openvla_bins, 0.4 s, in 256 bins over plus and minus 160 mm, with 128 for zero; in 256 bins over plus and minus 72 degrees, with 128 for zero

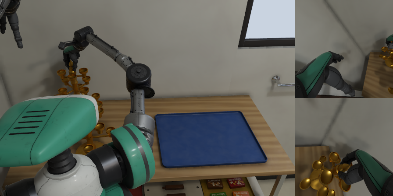R -353 -144 1350, -1 81 58, -74 -40 54, 17, tips 19 32 124, 23 67 125, 5 62 124, -10 43 56, -22 41 51. L -443 -195 918, -10 76 64, 75 48 -46, 96, tips 15 12 123, 21 -106 124, 4 -106 125, -13 -107 122, -28 -104 102. Base. Camera 967, 1 -81 -58

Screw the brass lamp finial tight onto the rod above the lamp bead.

127 129 127 128 128 127 7 130 108 141 130 141 133 128 135 131 128 128 128 128 128 128 128 128 128 128 128 128 255 128 128 128 128 128 128 128 128 128 128 128 128 128 128 128 128 128 128
